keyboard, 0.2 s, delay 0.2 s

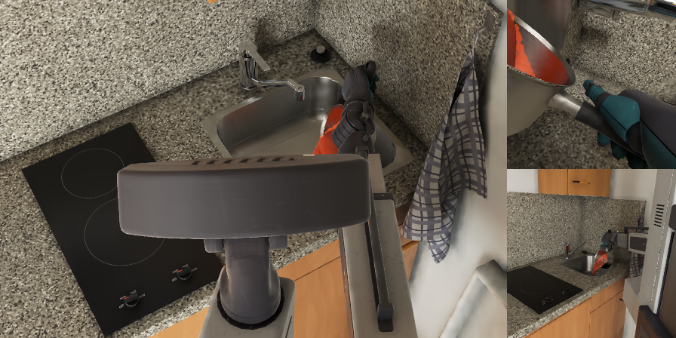R 243 1242 1189, 74 37 56, -58 -7 81, 0, tips 64 97 79, 21 36 74, 5 31 68, -11 28 62, -27 35 66. Camera 1541, -2 79 61, 100 3 0

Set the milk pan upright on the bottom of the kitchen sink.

> a8 r9 s7 i2 l6
